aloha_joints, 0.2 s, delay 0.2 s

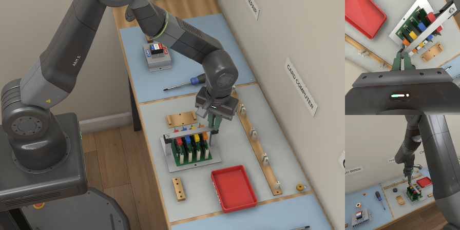R joints -2 44 88 0 48 133, 564 -48 110, 0 0 -100, -75 66 0, 8. Torso joints 486. Base. Camera 255 -790 1121, 15 62 -77, 97 -24 0
[-0.035, 0.769, 1.527, 0.000, 0.841, 2.321, 0.07, 0.486, 0.000, 0.000, 0.000]

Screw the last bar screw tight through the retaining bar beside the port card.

[-0.036, 0.769, 1.526, -0.003, 0.845, 2.918, 0.21, 0.486, 0.000, 0.000, 0.000]
